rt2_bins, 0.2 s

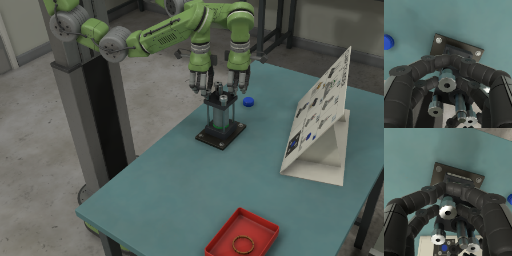R 522 -34 189, 0 0 -100, -29 96 0, 0, tips 18 -7 143, 18 4 142, -18 18 146, -18 -18 146. L 621 40 188, 0 1 -100, 29 -96 -1, 0, tips 18 8 142, 18 -3 141, -18 -19 146, -18 17 145. Base. Camera 1224 -984 935, -49 62 -61, 81 59 -5

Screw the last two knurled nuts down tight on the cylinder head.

0 128 134 128 128 127 49 255 128 118 133 128 141 135 128 141 136 128 116 136 127 122 128 127 129 50 255 128 137 133 128 116 134 128 115 136 128 141 135 128 128 128
